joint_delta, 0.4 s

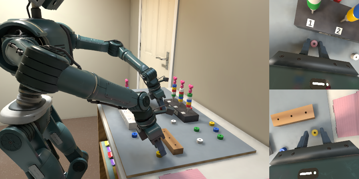R joints 90 61 -117 101 -113 42 39, 516 -314 44, 42 9 -90, 22 -98 0, 40. L joints 82 15 -108 67 -116 62 78, 615 96 29, 40 10 -91, 23 -97 -1, 29. Torso joints 423. Base. Camera 367 -906 460, 8 95 -31, 100 -8 2

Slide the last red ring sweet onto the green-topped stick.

R500500500501500500500500 L510505504514504511502490 B500500500
